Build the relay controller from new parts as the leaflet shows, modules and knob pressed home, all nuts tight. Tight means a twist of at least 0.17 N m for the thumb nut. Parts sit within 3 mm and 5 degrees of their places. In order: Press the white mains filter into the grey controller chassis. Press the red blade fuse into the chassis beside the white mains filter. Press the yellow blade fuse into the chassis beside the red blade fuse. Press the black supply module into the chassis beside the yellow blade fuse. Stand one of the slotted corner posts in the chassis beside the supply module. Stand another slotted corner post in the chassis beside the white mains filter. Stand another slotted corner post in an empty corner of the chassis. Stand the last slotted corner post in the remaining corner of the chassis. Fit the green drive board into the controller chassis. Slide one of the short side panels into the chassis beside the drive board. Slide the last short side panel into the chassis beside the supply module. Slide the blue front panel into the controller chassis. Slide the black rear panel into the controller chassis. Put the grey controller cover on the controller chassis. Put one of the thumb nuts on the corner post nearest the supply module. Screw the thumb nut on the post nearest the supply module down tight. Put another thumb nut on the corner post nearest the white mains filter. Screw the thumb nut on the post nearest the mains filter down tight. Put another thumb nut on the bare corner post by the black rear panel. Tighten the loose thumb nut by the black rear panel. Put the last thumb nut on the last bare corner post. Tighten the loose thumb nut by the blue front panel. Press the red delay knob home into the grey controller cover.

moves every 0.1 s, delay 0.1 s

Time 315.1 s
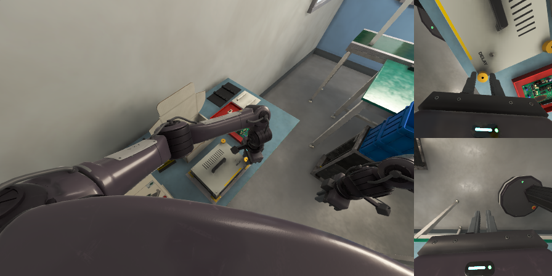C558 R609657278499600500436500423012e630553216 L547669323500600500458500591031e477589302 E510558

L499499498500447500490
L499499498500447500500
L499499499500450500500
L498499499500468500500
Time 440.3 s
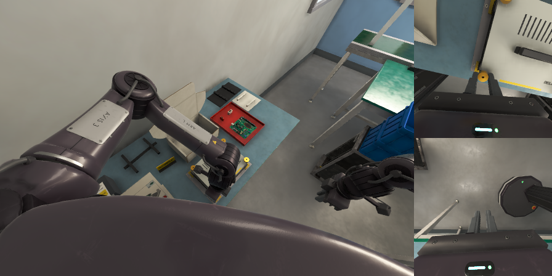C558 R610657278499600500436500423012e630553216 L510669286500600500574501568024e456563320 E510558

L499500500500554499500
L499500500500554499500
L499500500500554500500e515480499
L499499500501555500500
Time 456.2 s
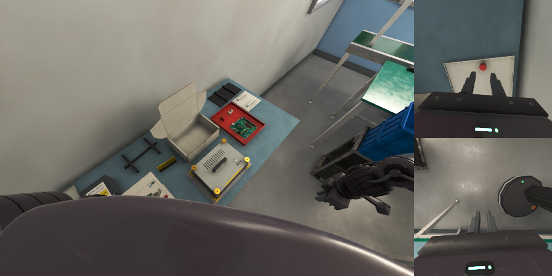C558 R611656279500600500436500423012e632553217 L321672246500600500444500583034e379568218 E510558

L501504499500500500500
hold
hold
hold
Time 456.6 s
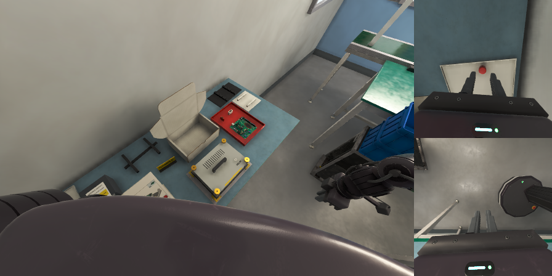C558 R610657279499600500436500423012e631553217 L321674246500600500444500583034e379570219 E510558

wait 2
L502500499
L503500499
L502499499
hold
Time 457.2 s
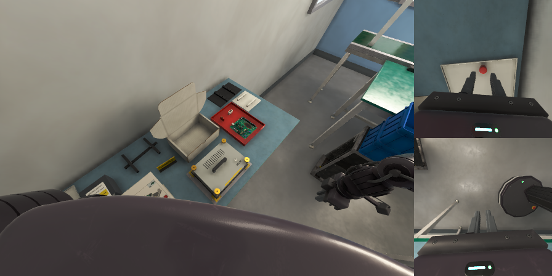C558 R610657279499600500436500423012e631553217 L321674246500600500444500583034e380570218 E510558

hold
L500504499
L500509499
L500516500
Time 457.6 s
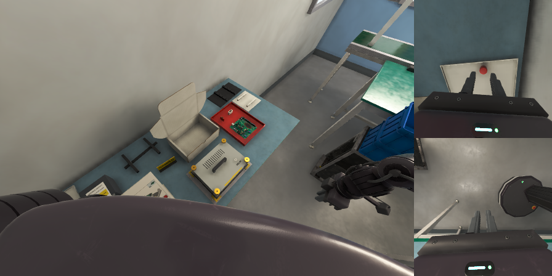C558 R610657279499600500436500423012e631553217 L321676246500600500444500583034e380571219 E510558

L500522499
L500519499
L500511500
L501505500
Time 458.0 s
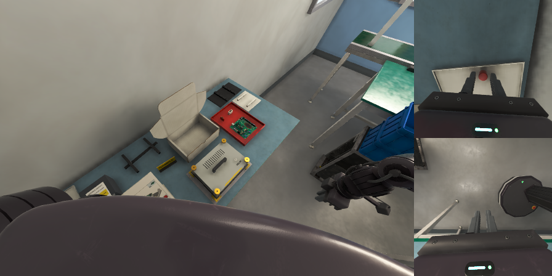C558 R610656279499600500436500423012e631553217 L321684246500600500444500583034e380575223 E510558

L501501499
hold
hold
L500499499500500500466
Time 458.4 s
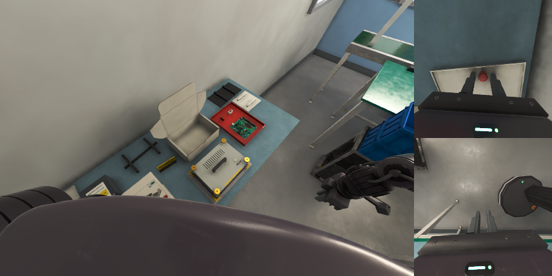C558 R610657279499600500436500423012e631553217 L321684246500600500444500583034e379576223 E510558

hold
hold
hold
hold
hold
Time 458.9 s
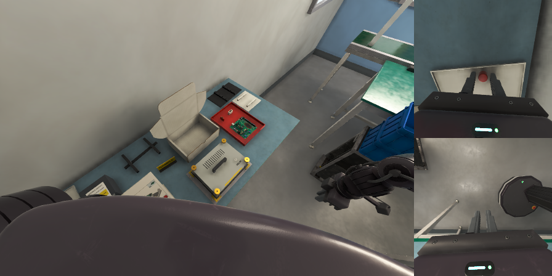C558 R610657279499600500436500423012e631553217 L321684246500600500444500583021e379576224 E510558

hold
hold
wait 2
L501494499
L501487499
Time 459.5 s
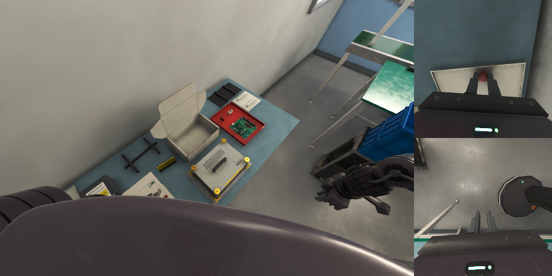C558 R610656279499600500436500423012e631553217 L321683246500600500444500583020e380575223 E510558

L503476501
L507466505
L519463515
L530465526
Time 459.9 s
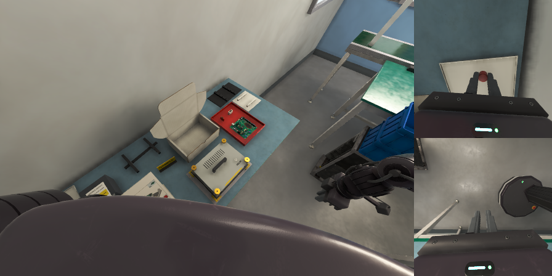C558 R610656279500600500436500423012e631553217 L325670249500600500444500583020e381568215 E510558

L538472534500501500500e505485484
L542479537500503500500e500481493
L544483539500504499500e496479501
L544484540501504499500e493482508
